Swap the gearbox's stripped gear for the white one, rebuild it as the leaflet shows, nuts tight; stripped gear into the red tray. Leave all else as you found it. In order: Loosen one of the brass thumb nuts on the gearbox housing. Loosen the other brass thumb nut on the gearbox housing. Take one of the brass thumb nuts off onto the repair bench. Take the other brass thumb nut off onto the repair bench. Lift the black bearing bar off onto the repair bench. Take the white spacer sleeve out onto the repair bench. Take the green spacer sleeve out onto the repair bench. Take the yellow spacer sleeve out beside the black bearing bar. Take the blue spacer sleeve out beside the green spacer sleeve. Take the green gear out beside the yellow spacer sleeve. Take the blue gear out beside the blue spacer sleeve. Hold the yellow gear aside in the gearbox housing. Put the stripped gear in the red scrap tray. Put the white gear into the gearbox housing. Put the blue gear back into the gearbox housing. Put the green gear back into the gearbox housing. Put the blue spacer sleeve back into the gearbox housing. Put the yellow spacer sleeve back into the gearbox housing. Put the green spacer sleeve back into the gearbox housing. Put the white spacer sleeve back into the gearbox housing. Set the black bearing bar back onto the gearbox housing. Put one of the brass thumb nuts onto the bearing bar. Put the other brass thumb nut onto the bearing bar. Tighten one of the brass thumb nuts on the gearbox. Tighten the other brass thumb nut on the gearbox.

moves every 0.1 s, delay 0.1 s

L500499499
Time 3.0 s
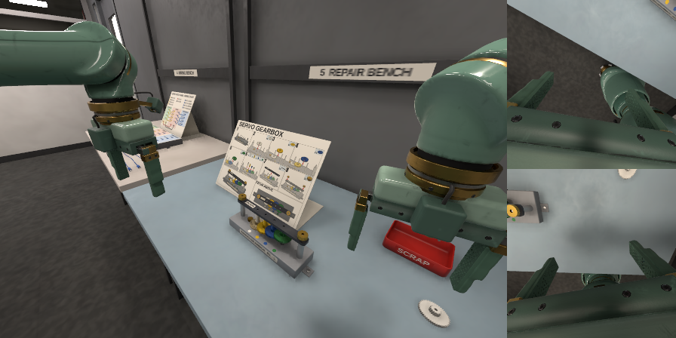C527 R552560295500600501586500448110e599510240 L444551332500600501586500448110e390503283 E531526

B500502499
R500499499 B502509498
L499500500 B503518496
B505527494
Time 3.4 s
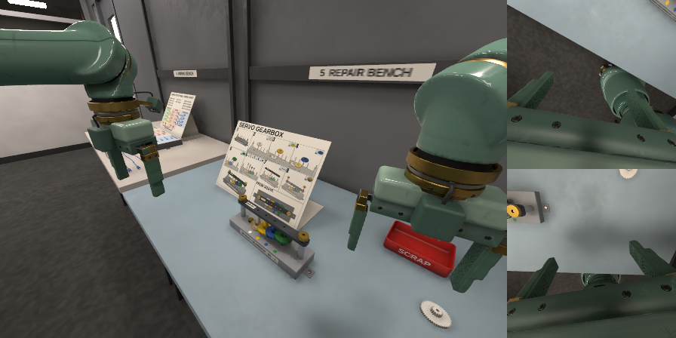C526 R552560295500600501586501448110e599510240 L444551332500600501586501448110e390503283 E531526

B506536492
B507543490
B509549488
B510555487
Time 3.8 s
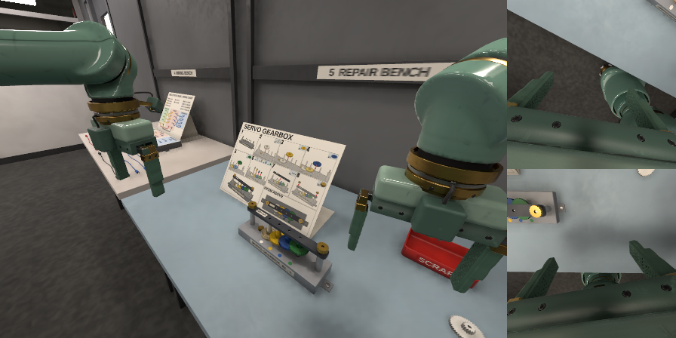C527 R552560295500600501586501448110e600510239 L444551332500600501586500448110e392503281 E531526

B511559487
B511562486
B511563485
B512563485
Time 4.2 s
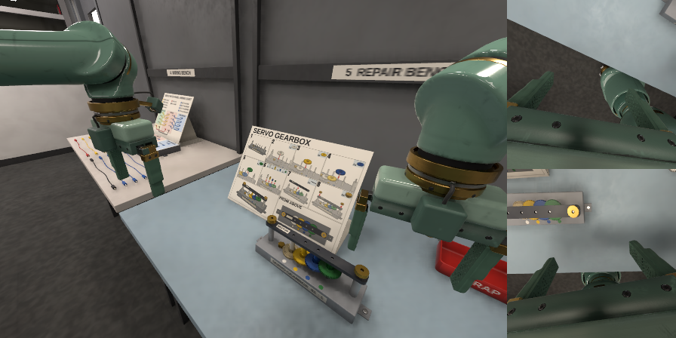C527 R552560295500600501586500448110e601509238 L444551332500600501586500448110e392503280 E531526

B512562486
B511559487
B510556487
B509551488
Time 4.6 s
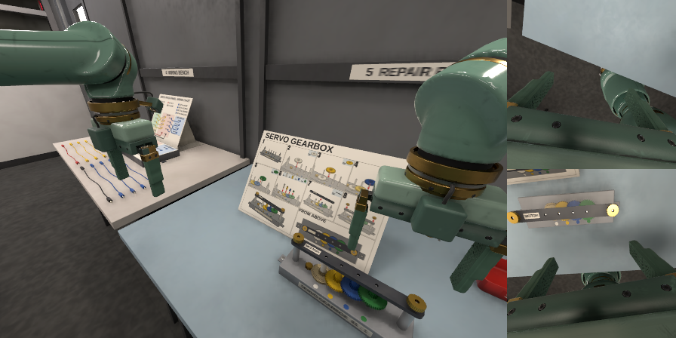C527 R552560295500600500586500448110e601509238 L444551332500600501586500448110e392503281 E531526

B507544490
B506536492
B505528493
B504519495
